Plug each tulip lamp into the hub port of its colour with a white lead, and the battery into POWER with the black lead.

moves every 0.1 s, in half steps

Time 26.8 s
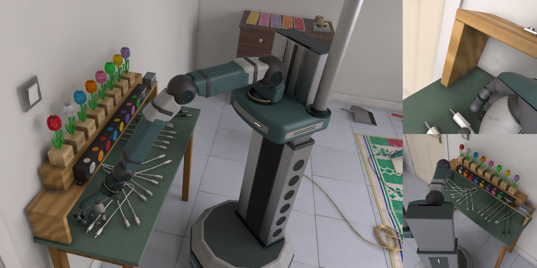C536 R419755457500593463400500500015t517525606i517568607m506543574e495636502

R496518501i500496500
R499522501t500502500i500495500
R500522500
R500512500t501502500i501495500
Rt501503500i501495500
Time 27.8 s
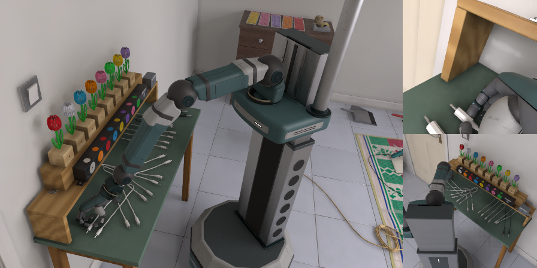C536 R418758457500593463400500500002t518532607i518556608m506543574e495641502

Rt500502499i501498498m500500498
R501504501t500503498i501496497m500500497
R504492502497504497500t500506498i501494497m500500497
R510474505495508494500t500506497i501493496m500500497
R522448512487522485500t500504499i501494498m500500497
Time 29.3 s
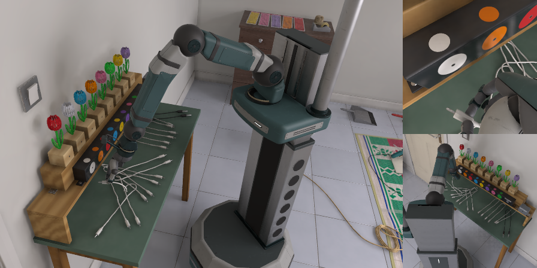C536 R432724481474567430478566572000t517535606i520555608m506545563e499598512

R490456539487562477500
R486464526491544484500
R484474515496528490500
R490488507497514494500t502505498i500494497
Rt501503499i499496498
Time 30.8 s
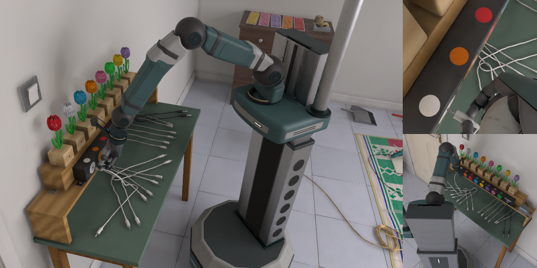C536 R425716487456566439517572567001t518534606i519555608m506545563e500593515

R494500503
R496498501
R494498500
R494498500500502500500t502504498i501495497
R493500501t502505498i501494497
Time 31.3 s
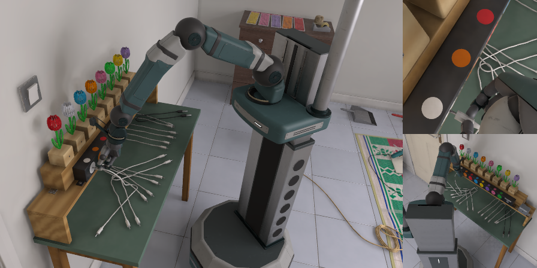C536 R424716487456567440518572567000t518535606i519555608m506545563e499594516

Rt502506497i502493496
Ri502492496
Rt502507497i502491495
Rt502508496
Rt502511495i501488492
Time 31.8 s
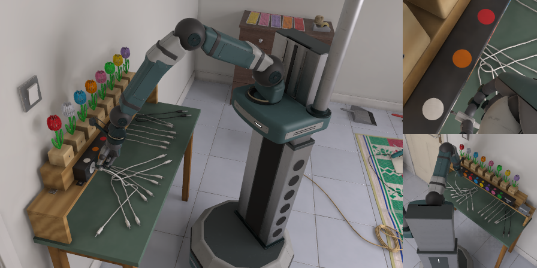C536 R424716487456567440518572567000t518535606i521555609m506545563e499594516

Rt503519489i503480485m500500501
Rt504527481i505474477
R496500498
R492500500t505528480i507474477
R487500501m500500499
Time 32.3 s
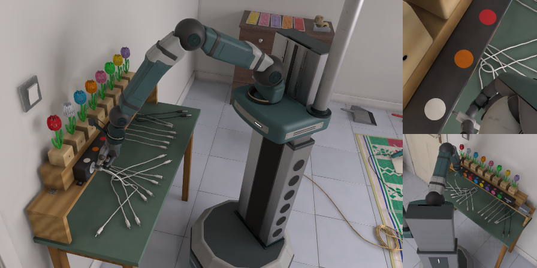C536 R423716487456567440518572567000t517535606i519555609m506545564e499594516

R484500501
R490500501
hold
R491500502
hold
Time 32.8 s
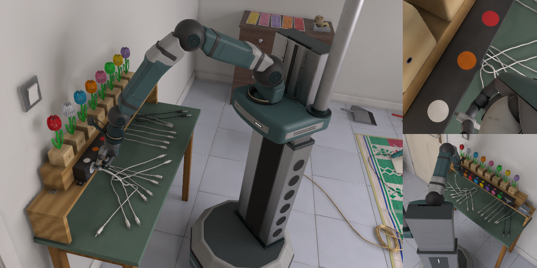C536 R422716488456567440518572567000t517536606i519555609m506545563e499595516

hold
R487500501500502500500
R483498502
R479498503i507473475
R476500503
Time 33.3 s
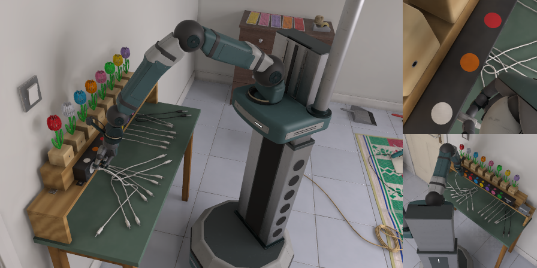C536 R420716488456567440519572567000t516536606i519555609m506545563e498596516

R480500502
hold
hold
R492498500
R497498500
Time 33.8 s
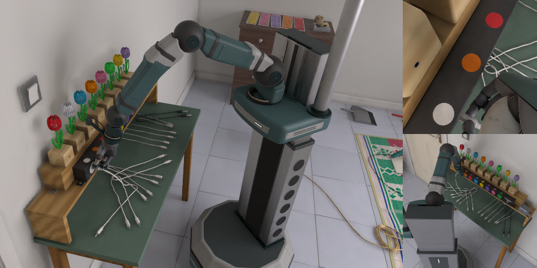C536 R420716488455567440519572567000t516536606i519555609m506545563e498596516

R501498499
R501498499
R503498497
hold
hold
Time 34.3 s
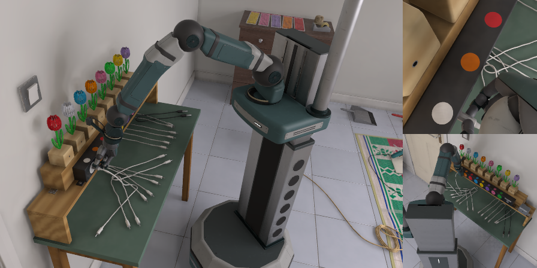C536 R421716488455566440519572567000t517536606i519555609m506545563e498595516

Rt504524482i506475479m500501499
Rt503522484i505477481
Rt504525482i506475479
Rt502516490i503483488
Rt500503499i500496499
Rt500498500i500501500
Rt500496500i499504500
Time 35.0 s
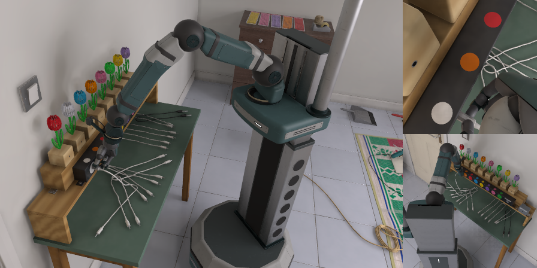C536 R421716488455567440519572566000t517535606i518556610m506546562e498595516

Rt500493500i499509499m500499502
Rt499483501i498519497m500498507
Rt499488501m500498508
Ri499508499m500499507
R499500501t500499499m500500506
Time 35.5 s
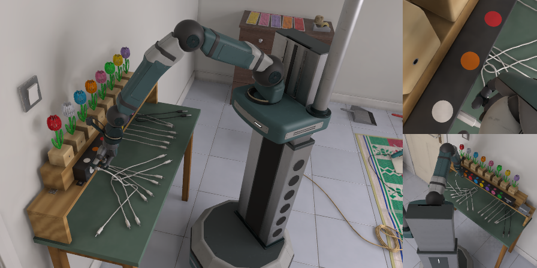C536 R421716487455567440518572567023t516521607i517575607m506543570e498595516

Ri500498500
Ri500499500
Ri500499500
R503496500500498500500m500500501
R511486498501496501500
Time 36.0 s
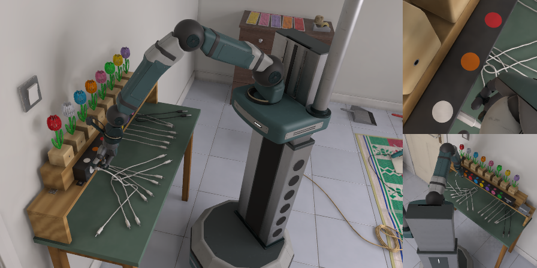C536 R421716487456567440518572567022t517521606i517573607m506543574e498595516

R529478493503484503500
R556476481507462507500
R575484472512444513500
R578498470515432516500
R571512471517426519500
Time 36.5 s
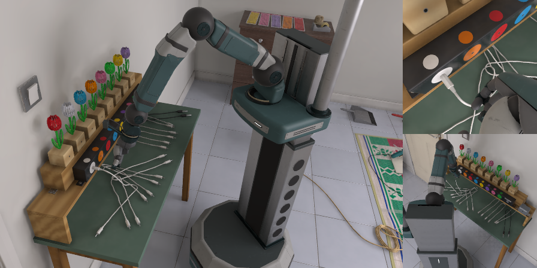C536 R439712482479569431477565572022t516521606i517573607m506543574e505585514

R555520471519424521500
R540522472520426522500
R530524473523428522500
R521524476523428522500
R514524474524430524500
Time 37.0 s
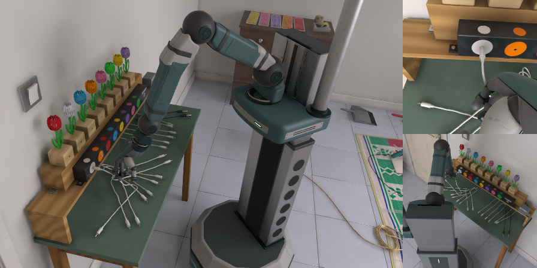C536 R449719475508582443421541547022t516521606i517573607m506543574e505587511

R510526475526430525500
R507526475527430527500
R504528475527432527500
R503528476530432527500
R503528476531432528500
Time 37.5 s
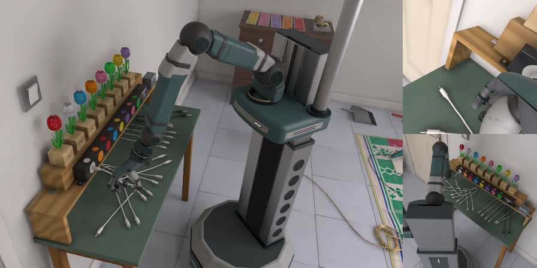C536 R450727470513596475401512492022t516521606i517573607m506543574e504593506

R500528476530434530500
R500532476531434531500
R501536477532434533500
R504540478532436533500
R504544478534438534500
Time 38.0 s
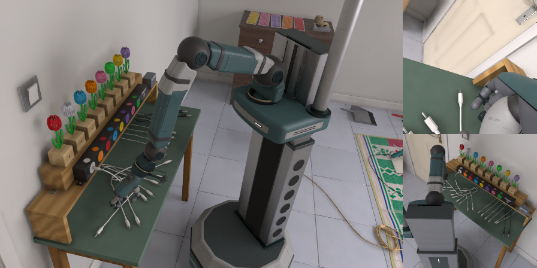C536 R449737465488599507423496436022t516521606i517573607m506543574e503602499

R504552480534440534500
R504560483532444533500
R503558489528454528500
R503546494519468521500
R503530497511482512500
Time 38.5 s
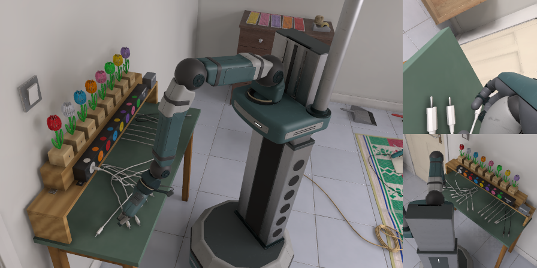C536 R449751463458589520457500410022t516521606i517573607m506543574e501617494

R501514499
hold
hold
R500504500t500504500i500497500
R499510499t501505500i501495500
R499514499
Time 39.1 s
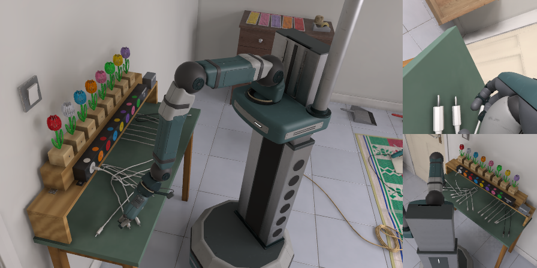C536 R449753462457588520458500409018t517523606i517570607m506543574e501620493

R500518500i500495500
R500520500t500502500i500495500
R500520500t500502500
R500514500t500503500i500495500
Rt500503500i500495500
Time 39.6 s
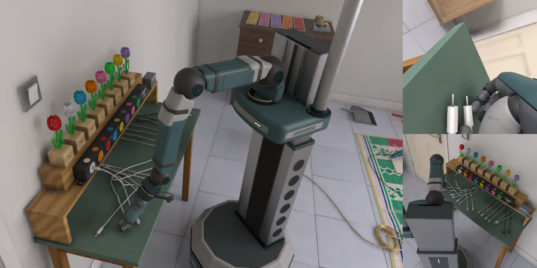C536 R449758462457588520458500409011t517527606i518563607m506543574e501625493

Rt500504500
Ri501496501
Rt501504500i501496501
Rt501499500i500500501
Rt501501499i500498499m500500499
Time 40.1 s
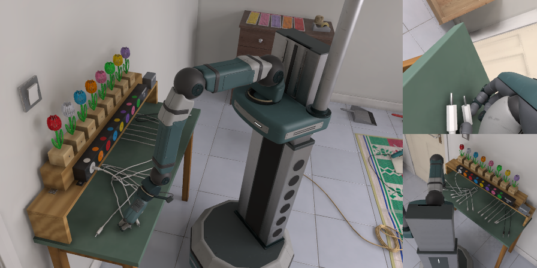C536 R449757462457588520458500409005t518531607i519559608m506543574e501625493

R500502503499502499500t500502498i500497498m500500497
R497502503495510491500
R493502504488522481500t500503499i501497499m500500497
R487500506482538471500i500499500m500500497
R484500506473552465500t500501500m500500497
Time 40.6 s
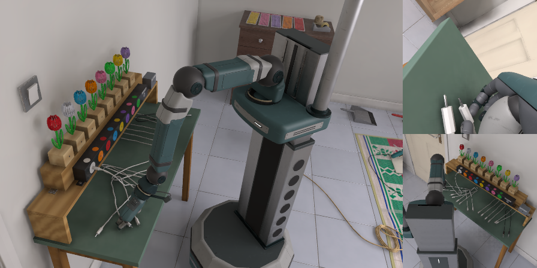C536 R448758463473594518443499418001t518534605i519557607m507544570e500624494

R484502506469560466500i500499500m500500497
R485502508465562470500i500498500
R490502507463562474500
R493502507460562480500
R497502506457560485500
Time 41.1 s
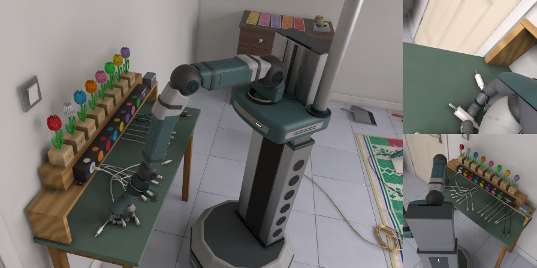C536 R446759463503600491407500463001t518534605i519557607m507544567e498625498

R500502506454558488500t500502500i500498499
R501502504451554493500
R501504504452548498500i500497499m500501499
R501504504460538501500t500503499i501496498m500501498
R503504503470524503500
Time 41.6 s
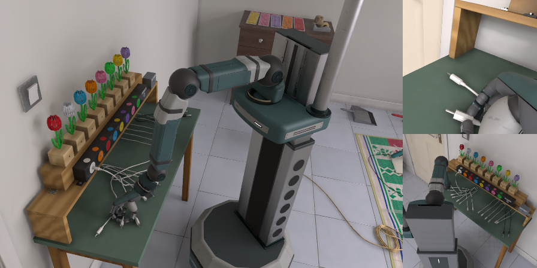C536 R446758463495587450401500510001t518534606i519556607m507544566e496629499

R501504501483512502500m500500498
hold
hold
R501488501499500499500t500503499i500496498
R501470501499504496500t501506498i501493497
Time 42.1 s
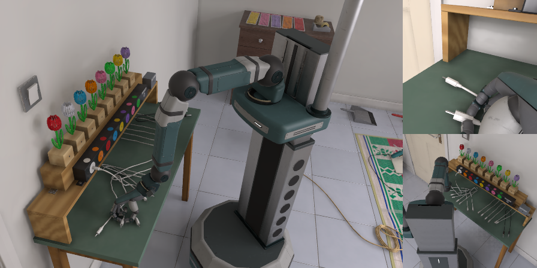C536 R446757463491582444401501516001t517535606i519556607m507544565e496630499

R504442502495510488500m500500499
R508418503490516480500t501504498i501496498
R510400505487524474500m500501499
R512392508486528470500i501496498
R516392518485536465500t501505497i501495497
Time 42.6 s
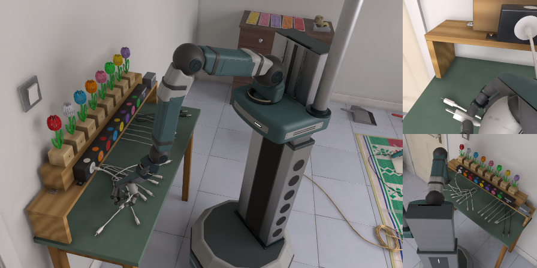C536 R448735464496578437408522533001t518535606i519556608m507545563e500605502

R520398533483544464500t501506497i501494497
R521414556483552461500t501507497i501493496m500500499
R523434579485558460500t501508497i501492496
R522460596488562463500
R520480606489562467500
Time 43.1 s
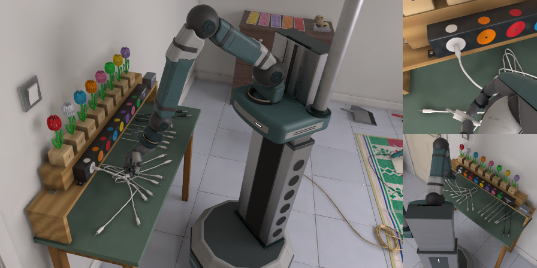C536 R454714481487570430447555565000t518535606i519556608m507545562e508581513

R510494610490564468500t501508496
R496502612492566470500
R474508608493564474500
R453510600493562477500
R435512583495552480500
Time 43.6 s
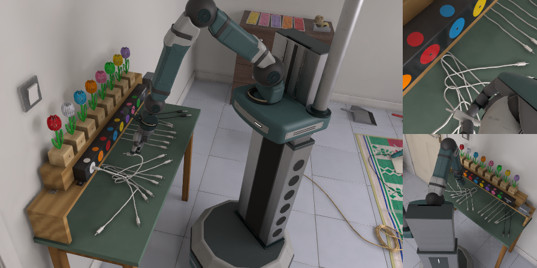C536 R449714509464570439507568573000t518535606i519556608m507545562e506579526

R430514563497540484500
R444512543498526491500
R463506525499514496500
R483502510500506497500
Rt501507497
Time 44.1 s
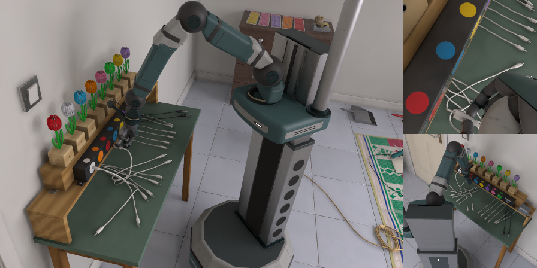C536 R436717519458573446529567568000t518535606i519556608m507545562e501586531

Rt501504498i501495497
Rt501503499i501496498
Rm500500501
R496498501501496501500
R493498501501494501500t500504498
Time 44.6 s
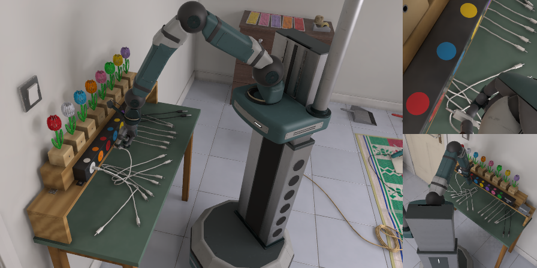C536 R435717519458573446528567569001t518534606i519556608m507545563e500586531

R491500502501496501500
R491500502
R490500501500498500500
R490500501
R491500502
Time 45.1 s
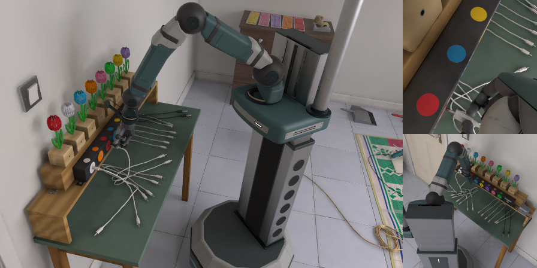C536 R433717520459573445526567570001t518534606i519556608m507545563e500587532

R494498503
R496498501500502500500
R496498501
R494500500t501505498
R493500501i500495498
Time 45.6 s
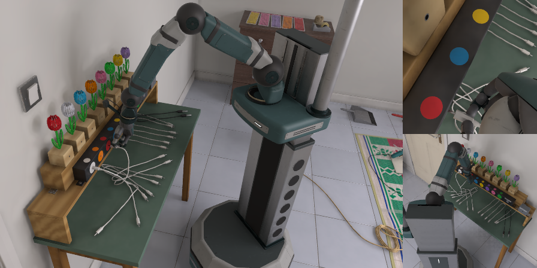C536 R432717520459573446527567569001t517535606i519556608m507545563e499587532

Rt502506497i501494497
Rt502507497i502493496
Rt502508496i502492495
Rt502509496m500500499
Rt502511495i501489493m500499500
